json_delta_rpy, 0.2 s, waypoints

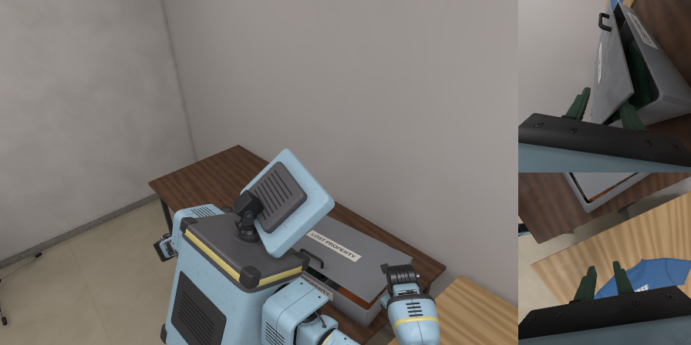R 355 -385 271, 22 3 -97, 94 -25 21, 30. L 429 307 161, 52 -83 -21, -20 12 -97, 50. Base. Camera -371 -685 1267, 52 67 -53, 75 -66 -9

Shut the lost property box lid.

{"left": {"position": {"x": -2.2, "y": -0.1, "z": -10.0}, "rotation": {"roll": 1.0, "pitch": -1.5, "yaw": -0.5}}}
